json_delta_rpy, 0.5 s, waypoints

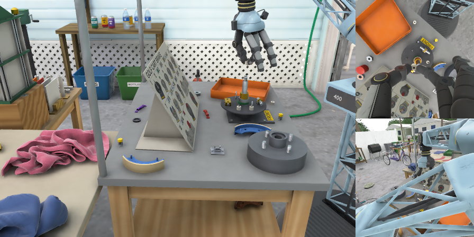R 442 -262 232, -13 -2 -99, -14 99 0, 10, tips 0 -20 176, 30 101 174, 0 14 177, -30 100 173. Base. Camera 1135 708 555, -35 -83 -44, -92 39 -1

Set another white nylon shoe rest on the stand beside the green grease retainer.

{"arm": {"position": {"x": 7.5, "y": -21.4, "z": -2.8}, "rotation": {"roll": 0.0, "pitch": 0.3, "yaw": -22.1}, "grip": 0.00, "thumb": {"thumb_x": 0.0, "thumb_y": 4.7, "thumb_z": -1.8}, "index": {"index_x": 0.0, "index_y": 0.4, "index_z": -0.9}, "middle": {"middle_x": 0.0, "middle_y": -7.4, "middle_z": -2.8}, "ring": {"ring_x": 0.0, "ring_y": -0.4, "ring_z": 0.2}}, "base": {"forward": 0.1, "left": 0.0, "turn_left": 0.0}}
